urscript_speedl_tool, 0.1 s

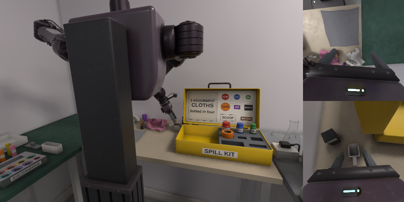R 138 373 1054, 46 88 -8, -17 0 -99, 59. L -298 138 1046, 0 100 0, -86 0 51, 110. Base. Camera 450, -1 22 98, 100 5 0

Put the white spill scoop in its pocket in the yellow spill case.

speedl(in_tool([-0.013, 0.002, 0.024, 0.06, 0.03, -0.10]), a=5) # right
rq_move(103) # right
speedl(in_tool([0.000, 0.000, 0.000, 0.00, 0.00, 0.00]), a=5) # left
rq_move(0) # left
set_base([0.000, 0.000, 0.00])
